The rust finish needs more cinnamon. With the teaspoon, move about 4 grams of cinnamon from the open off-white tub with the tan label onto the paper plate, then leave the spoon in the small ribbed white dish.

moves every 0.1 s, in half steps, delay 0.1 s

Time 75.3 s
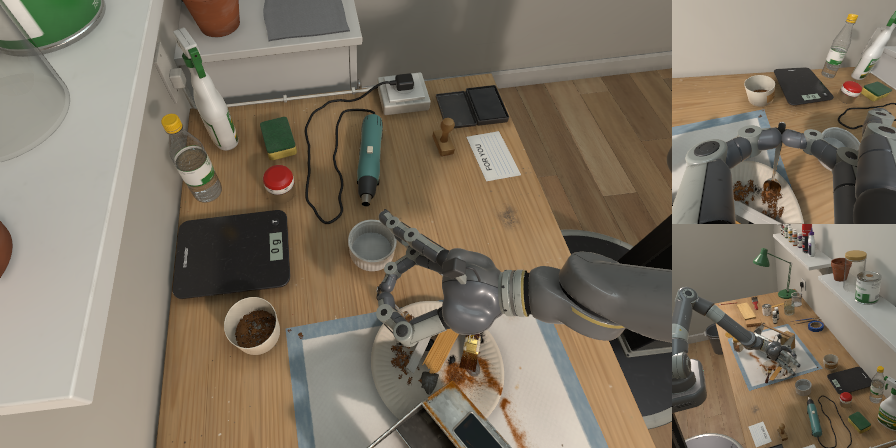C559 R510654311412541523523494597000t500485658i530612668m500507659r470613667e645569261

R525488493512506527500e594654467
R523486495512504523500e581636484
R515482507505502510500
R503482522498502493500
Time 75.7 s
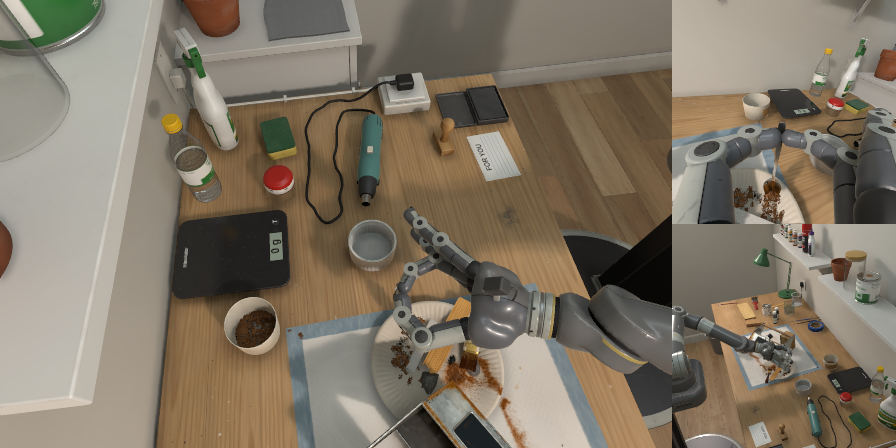C559 R516649309407522529528492596000t500485658i530612668m500507659r470613667e665597253

R494484532493502483500e446380518
R492486533490500478500e437364532
R492486533491500476500
R492486533491500476500
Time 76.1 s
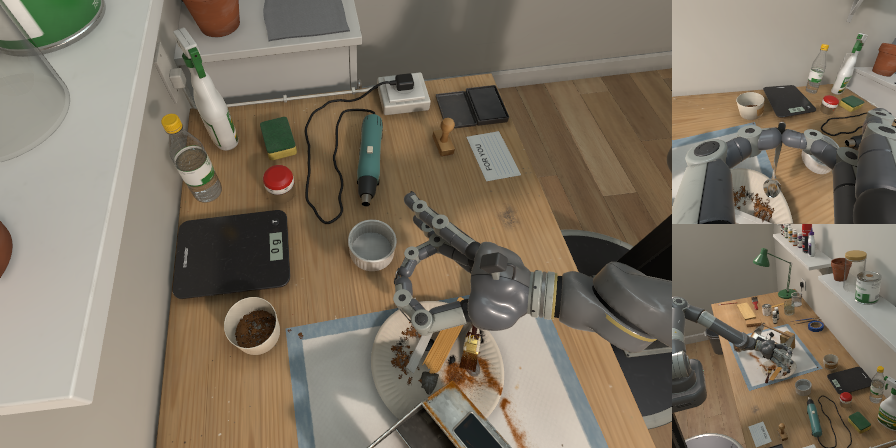C559 R515646314410532529528493596000t500485658i530612668m500507659r470613667e656577257

R492486531489500475500
R494490525490500480500
R496492518492500487500
R498494508496498492500
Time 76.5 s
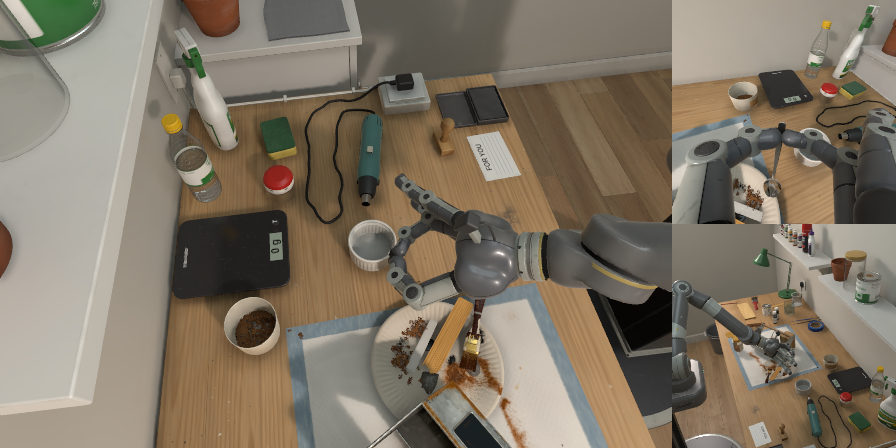C559 R514643321417548526527495596000t500485658i530612668m500507659r470613667e644551271

hold
hold
hold
hold
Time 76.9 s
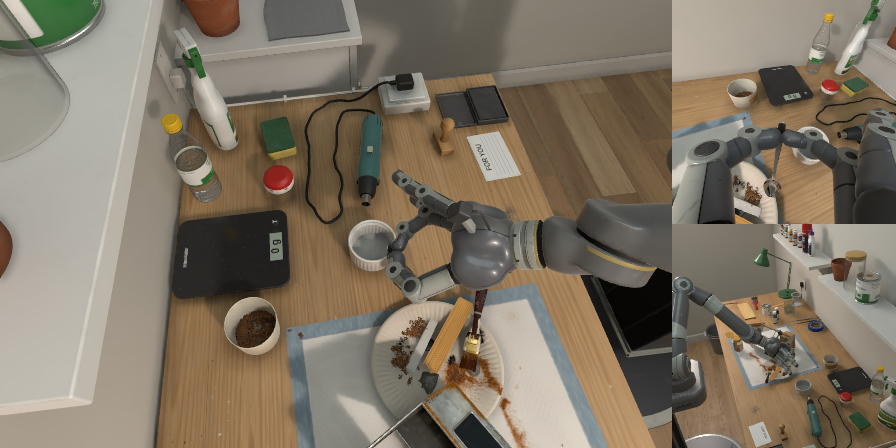C559 R513643322418552525526496596000t500485658i530612668m500507659r470613667e642546275

hold
hold
hold
hold
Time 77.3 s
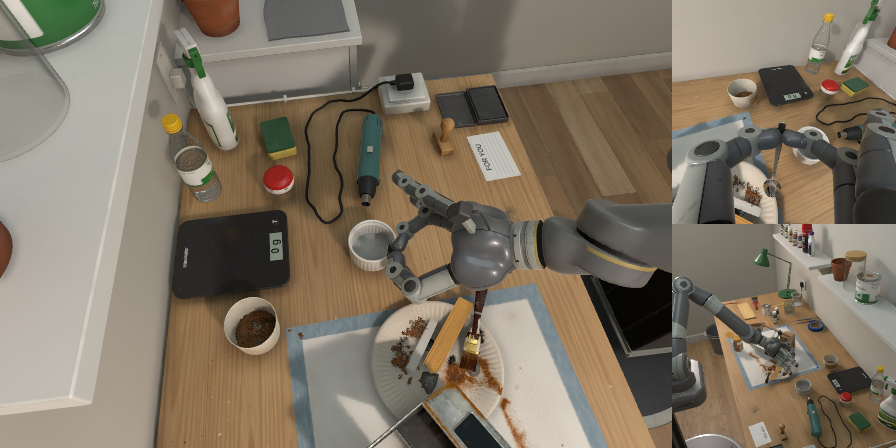C559 R513643322418552525526496596000t500485658i530612668m500507659r470613667e642546275

hold
hold
hold
hold
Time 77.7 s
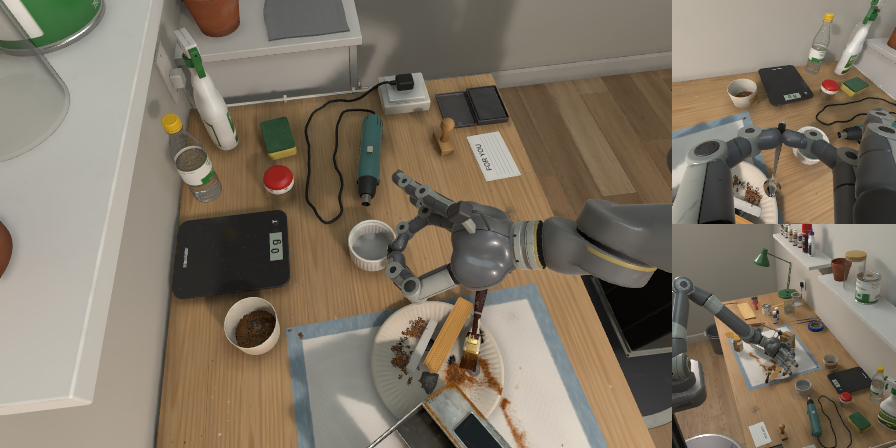C559 R513643322418552525526496596000t500485658i530612668m500507659r470613667e642546275

hold
hold
hold
hold
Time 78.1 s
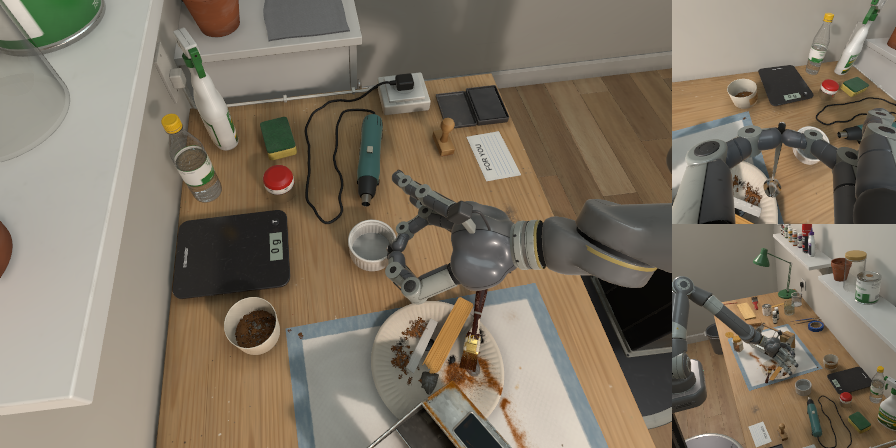C559 R513643322418552525526496596000t500485658i530612668m500507659r470613667e642546275

hold
hold
hold
hold
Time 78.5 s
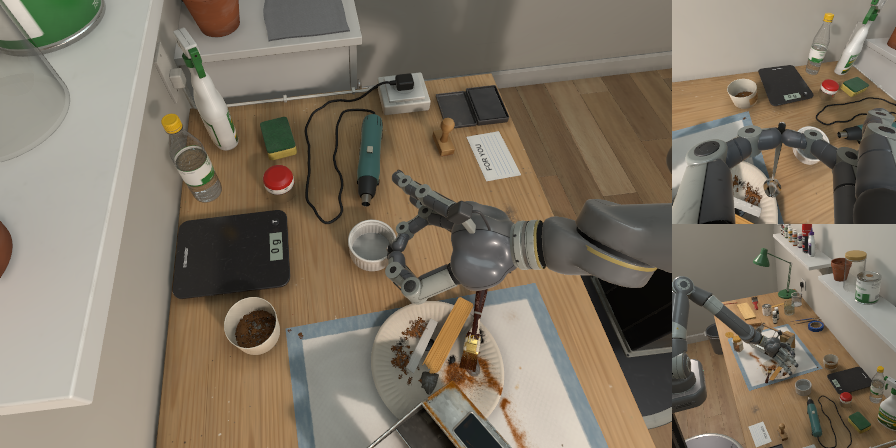C559 R513643322418552525526496596000t500485658i530612668m500507659r470613667e642546275

hold
hold
hold
hold
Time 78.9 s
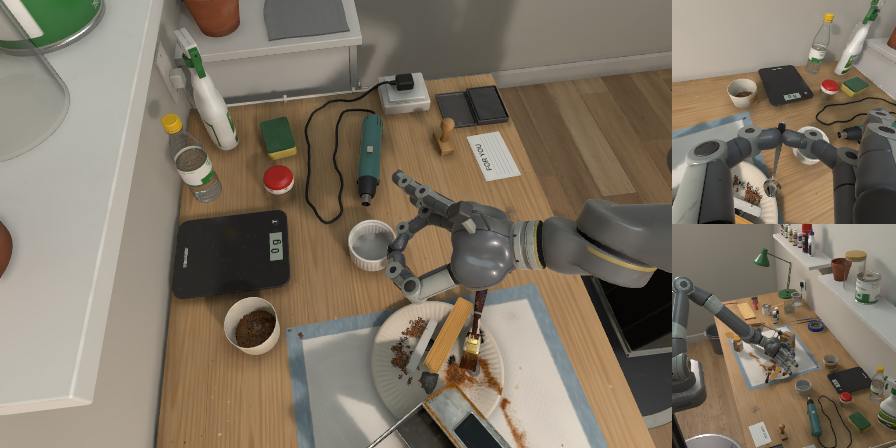C559 R513643322418552525526496596000t500485658i530612668m500507659r470613667e642546275

hold
hold
hold
hold
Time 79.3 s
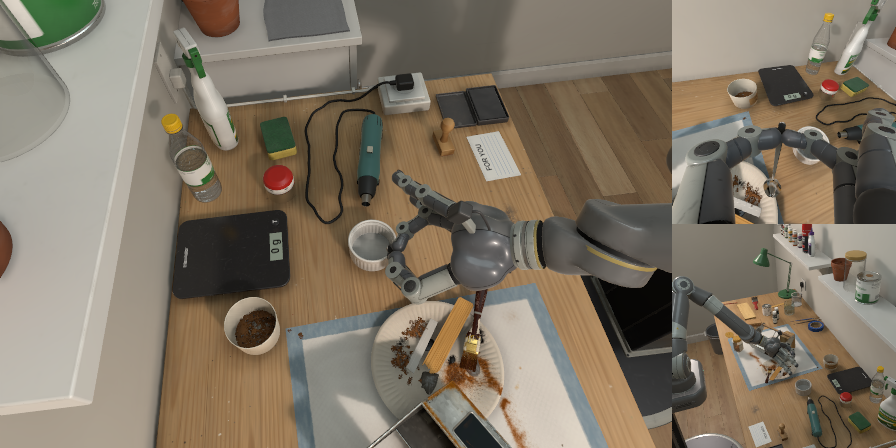C559 R513643322418552525526496596000t500485658i530612668m500507659r470613667e642546275

hold
Rt500504498m500497499
hold
hold
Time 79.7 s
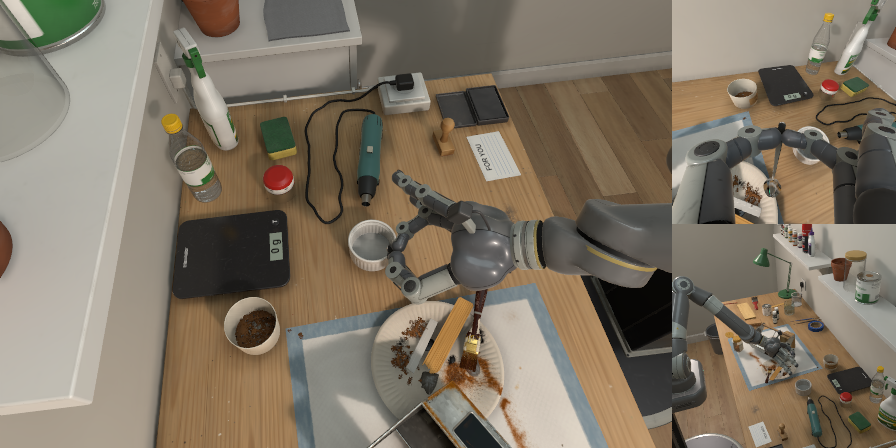C559 R513643322418552525526496596000t500485658i530612668m500507659r470613667e642546275

hold
hold
hold
hold
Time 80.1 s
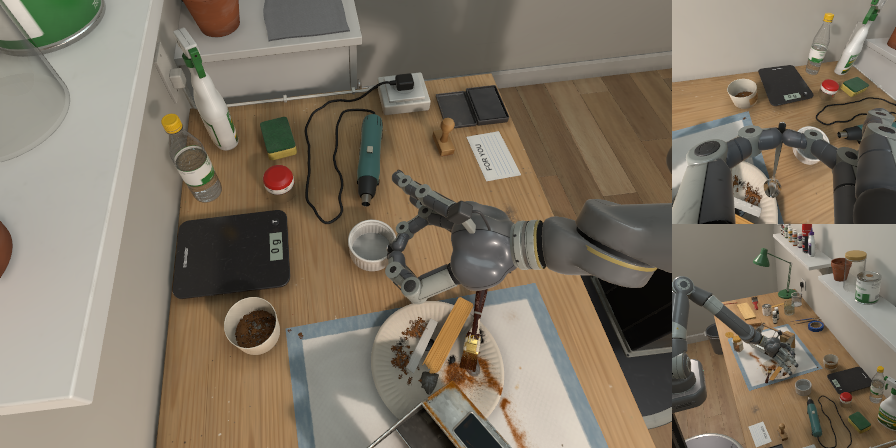C559 R513643322418552525526496596000t500485658i530612668m500508660r470613667e642546275

hold
hold
hold
hold
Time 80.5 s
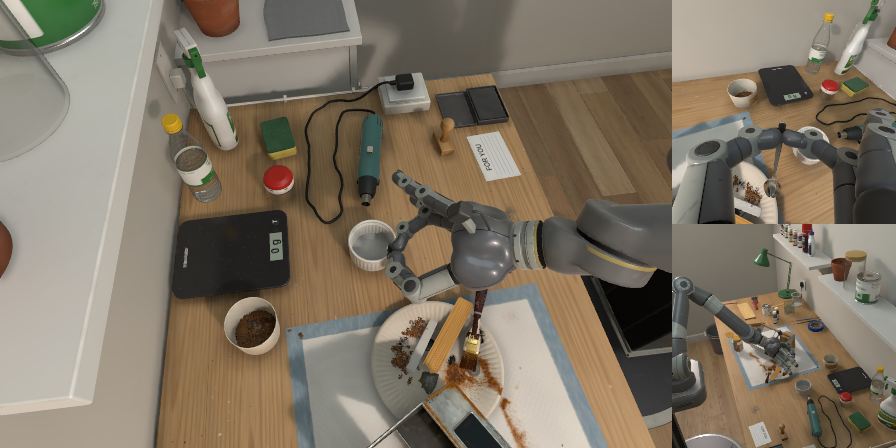C559 R513643322418552525526496596000t500485658i530612668m500508660r470613667e642546275

hold
hold
hold
hold
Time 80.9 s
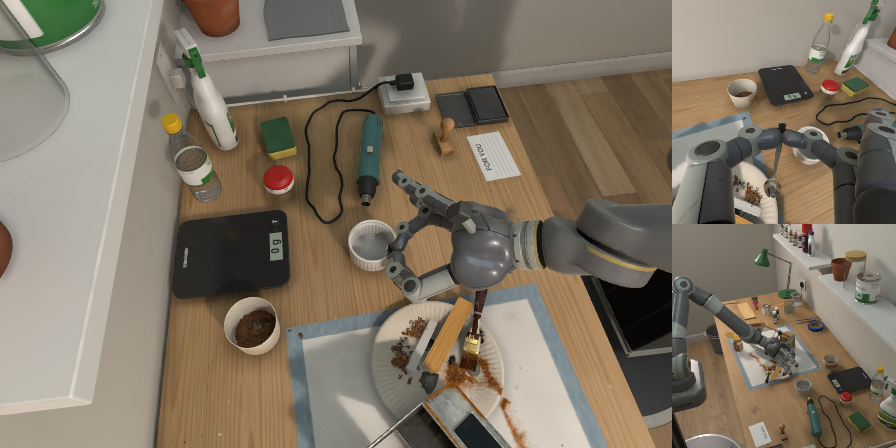C559 R513643322418552525526496596000t500485658i530612668m500508660r470613667e642546275

hold
hold
hold
hold
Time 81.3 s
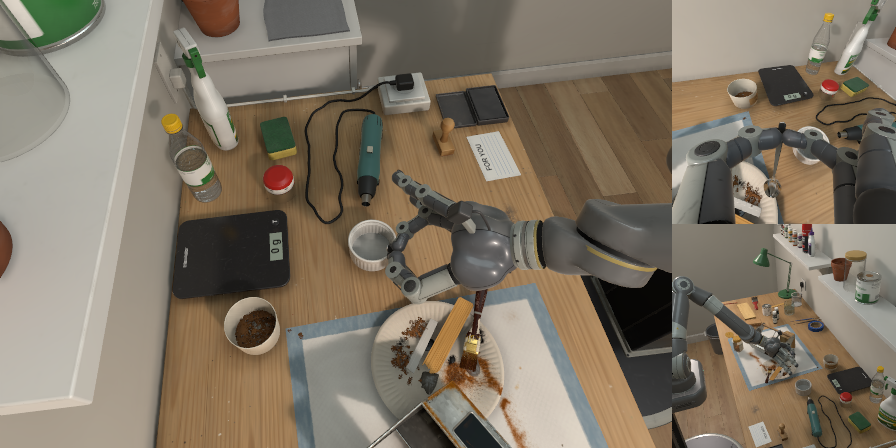C559 R513643322418552525526496596000t500485658i530612668m500508660r470613667e642546275

hold
hold
hold
hold
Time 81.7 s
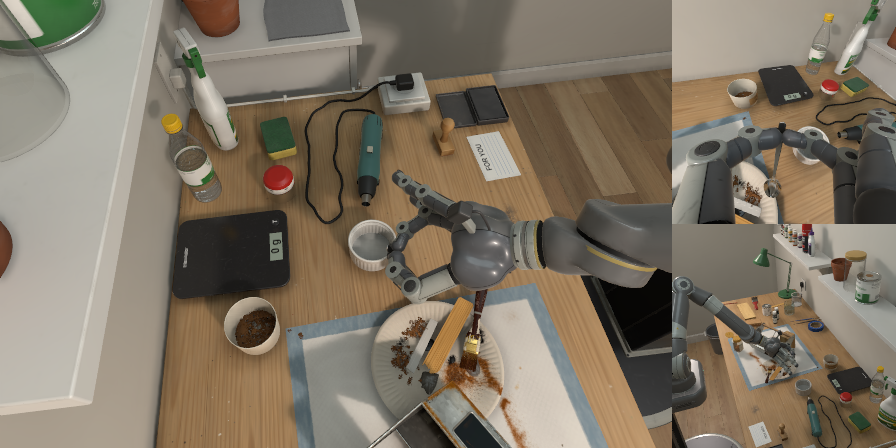C559 R513643322418552525526496596000t500485658i530612668m500508660r470613667e642546275

hold
hold
hold
hold
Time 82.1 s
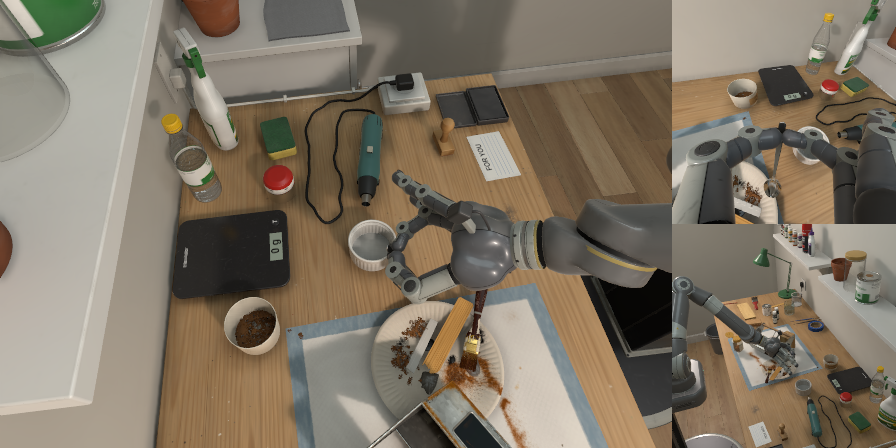C559 R513643322418552525526496596000t500485658i530612668m500508660r470613667e642546275

hold
hold
hold
hold
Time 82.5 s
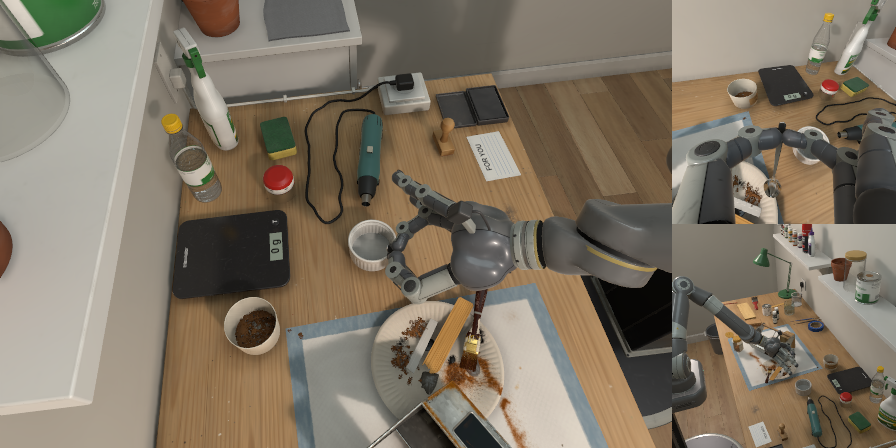C559 R513643322418552525526496596000t500485658i530612668m500508660r470613667e642546275

hold
hold
hold
hold
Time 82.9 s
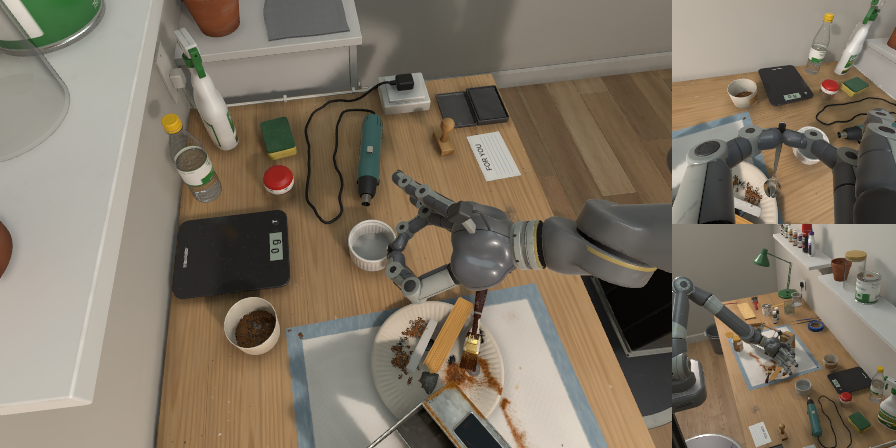C559 R513643322418552525526496596000t500485658i530612668m500508660r470613667e642546275

hold
R484500499498498499500
R465498497497496497500
R441498494496492494500
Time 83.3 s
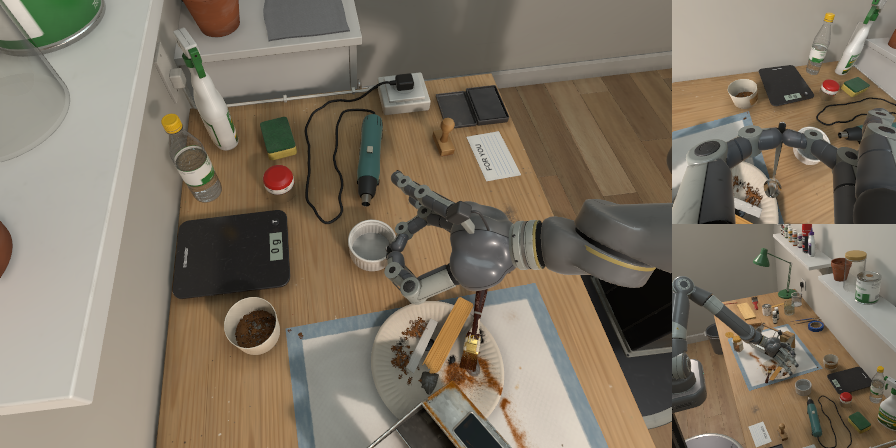C559 R512643322418552524526496597000t500485658i530612668m500508660r470613667e640545276

R425498491493488496500
R413496489493484496500e414470565
R406494485493484496500
R406490480496484501500
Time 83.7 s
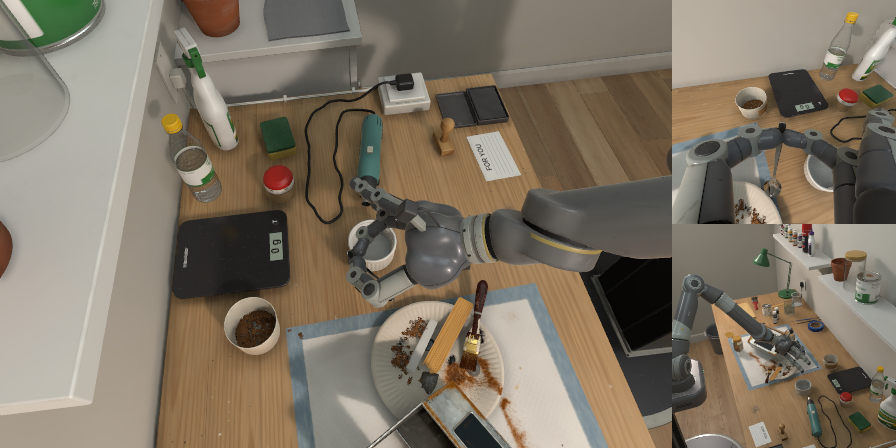C559 R496643320418555516518499598000t500485658i530612668m500508660r470613667e624540286

R408490479498484506500
R411490478499484510500
R412490478500486513500
R417492478499486516500e449540507
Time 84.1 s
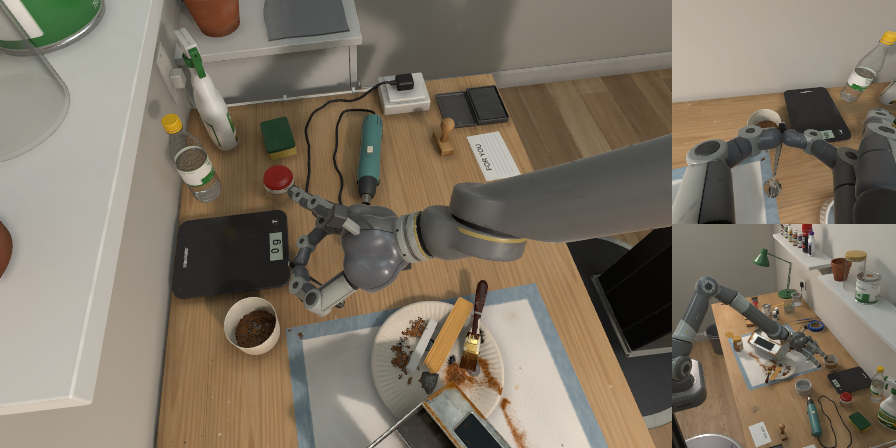C559 R476641315415552506507501600000t500485658i530612668m500508660r470613667e609541295

R421490477500486521500e453548497
R430488477500486525500e460554487
R439484480501486530500e465560478
R449486484500488532500
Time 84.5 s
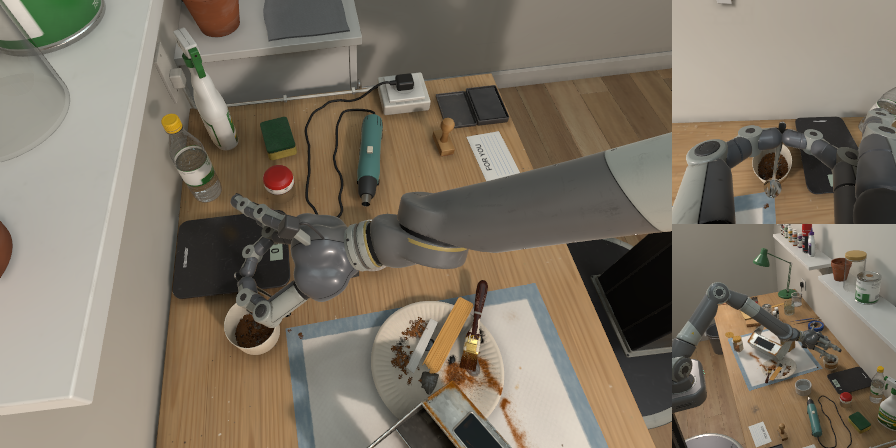C559 R458638310408540497497501600000t500485658i530612668m500508660r470613667e599551295

R458490487497490528500
R471494493497494522500
R482496496499496516500
R491498495
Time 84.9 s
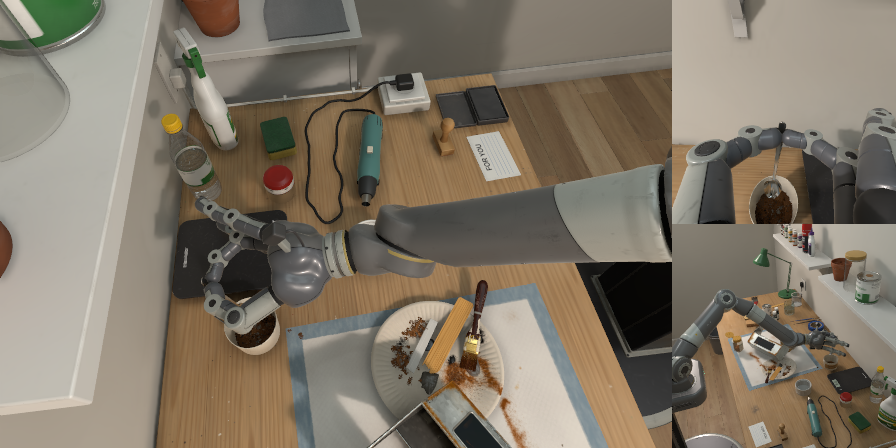C559 R448635307403521490490501600000t500485658i530612668m500508660r470613667e592562292

hold
hold
hold
hold
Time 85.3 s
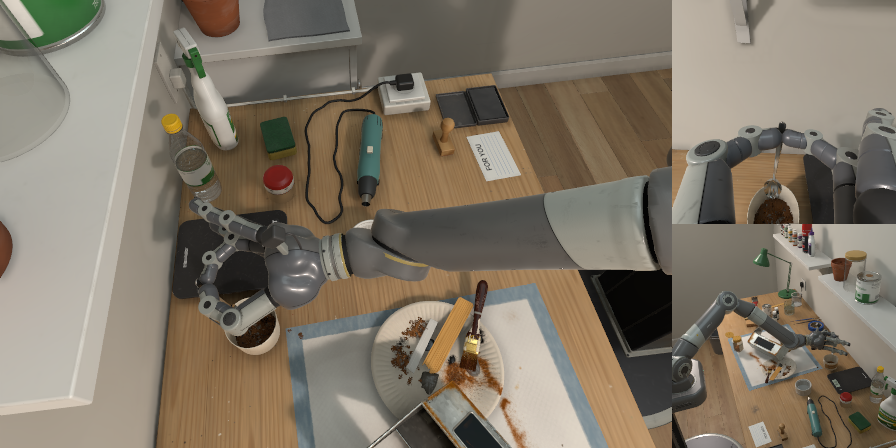C559 R447635307402518489489500599000t500485658i530612668m500508660r470613667e591564292

hold
hold
hold
hold
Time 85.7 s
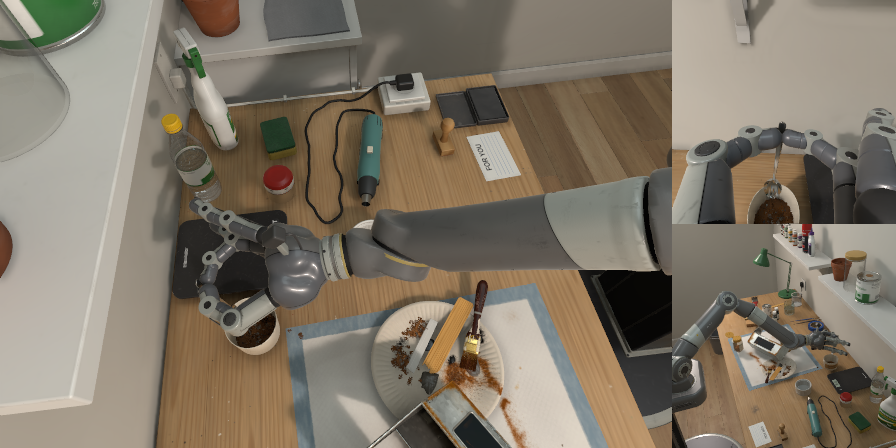C559 R447635307402518489489500599000t500485658i530612668m500508660r470613667e591565292

hold
hold
hold
hold
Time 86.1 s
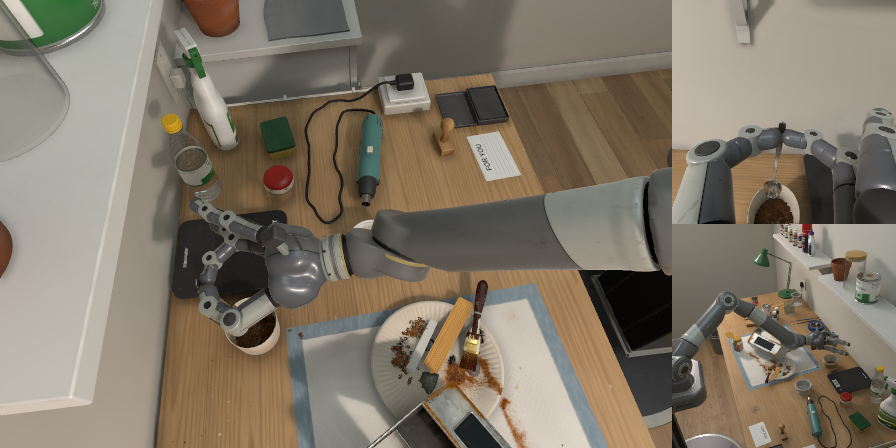C559 R447635307402518489489500599000t500485658i530612668m500508660r470613667e591565292

hold
hold
hold
hold
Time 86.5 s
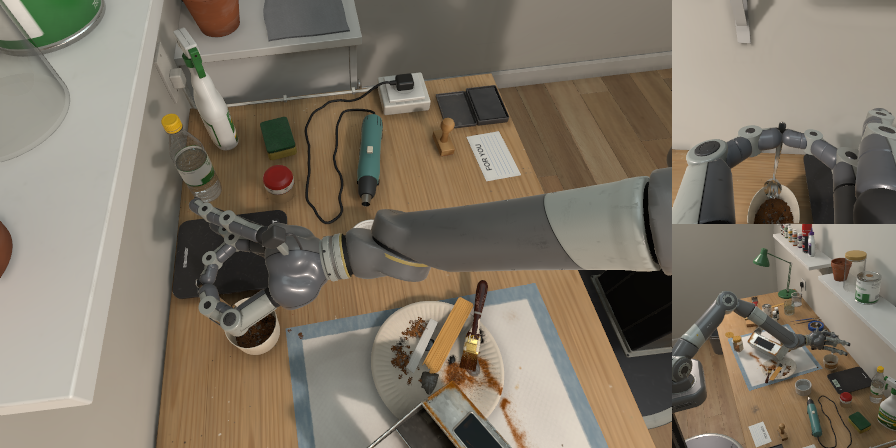C559 R447635307402518489489500599000t500485658i530612668m500508660r470613667e591564292

hold
hold
hold
hold
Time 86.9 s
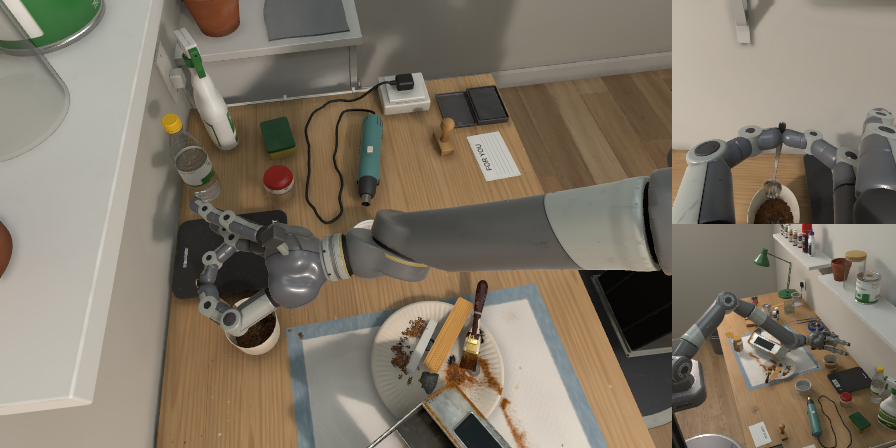C559 R447635307402518489489500599000t500485658i530612668m500508660r470613667e591564292

hold
hold
hold
hold
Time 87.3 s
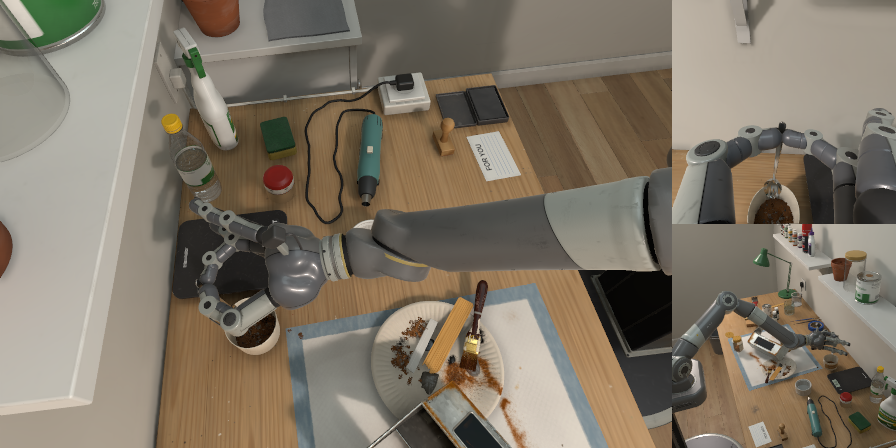C559 R447635307402518489489500599000t500485658i530612668m500508660r470613667e591564292

hold
hold
hold
hold
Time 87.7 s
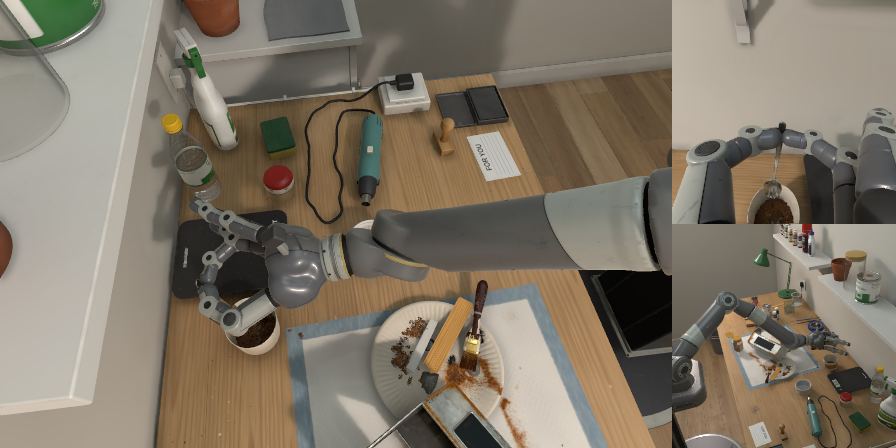C559 R447635307402518489489500599000t500485658i530612668m500508660r470613667e591564292

hold
hold
hold
hold
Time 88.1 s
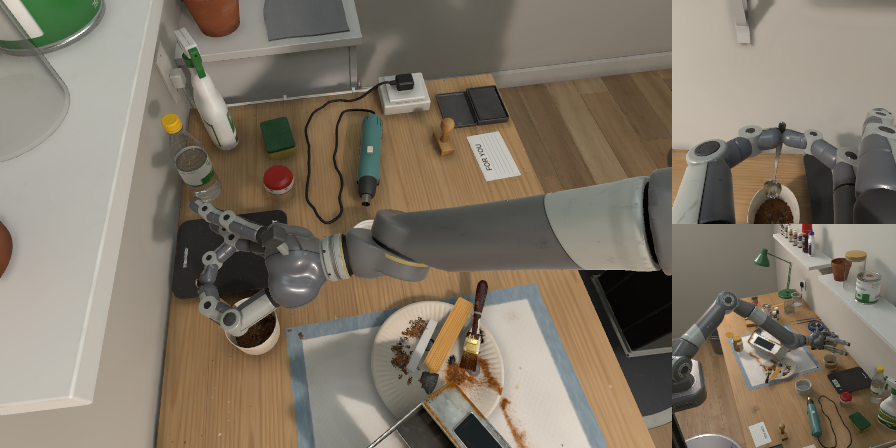C559 R447635307402518489489500599000t500485658i530612668m500508660r470613667e591564292

hold
hold
hold
hold
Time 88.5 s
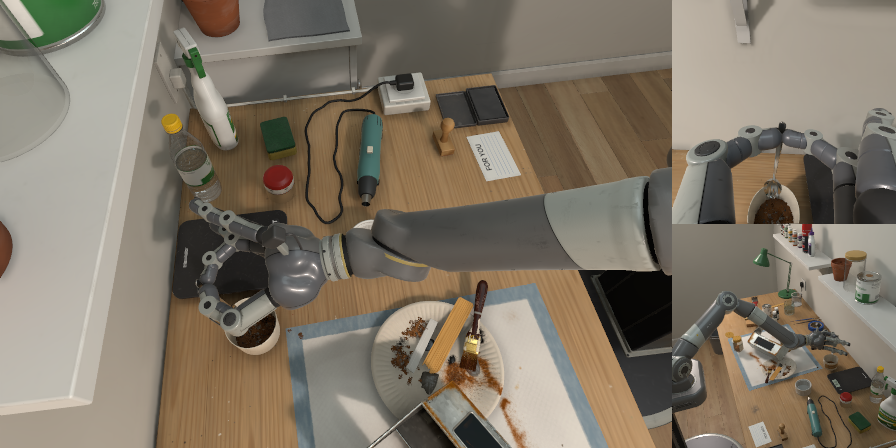C559 R447635307402518489489500599000t500485658i530612668m500508660r470613667e591564292

hold
hold
hold
hold
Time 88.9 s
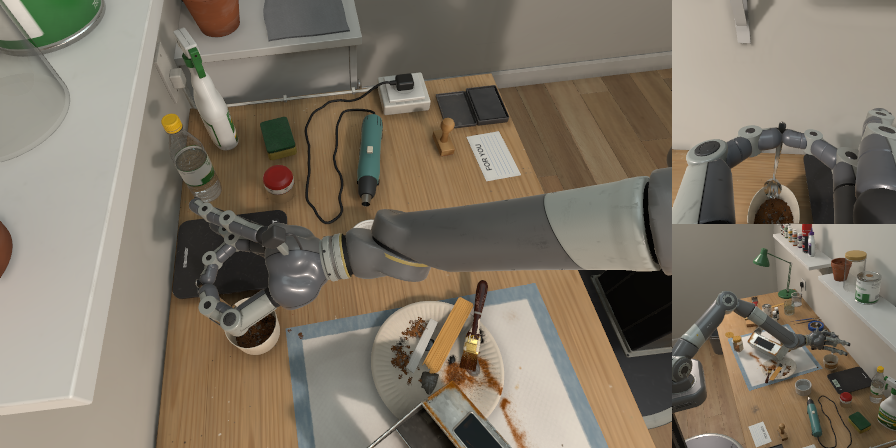C559 R447635307402518489489500599000t500485658i530612668m500508660r470613667e591564292

hold
hold
hold
R504510499500500506500
